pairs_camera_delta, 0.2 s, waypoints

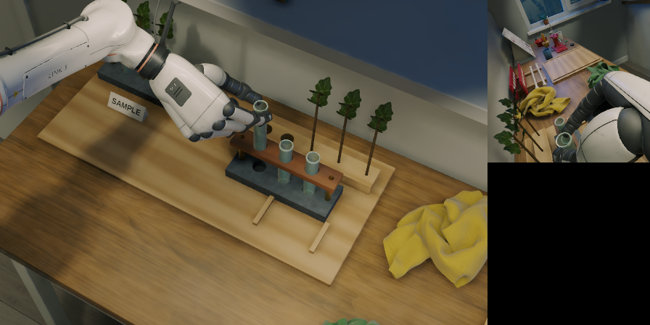R 26 -96 1273, 71 12 69, 38 77 -51, 8, tips 21 44 176, 22 85 178, 9 63 89, -14 60 80, -31 59 72. Camera 1194, 0 -58 -81

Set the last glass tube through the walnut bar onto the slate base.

position x=+0 y=+16 z=+21 grip=-8 thumb thumb_x=+1 thumb_y=+10 thumb_z=-3 index index_x=+2 index_y=-10 index_z=-3 middle middle_x=+0 middle_y=+0 middle_z=+0 ring ring_x=+0 ring_y=+0 ring_z=+0 little little_x=+1 little_y=+0 little_z=+1
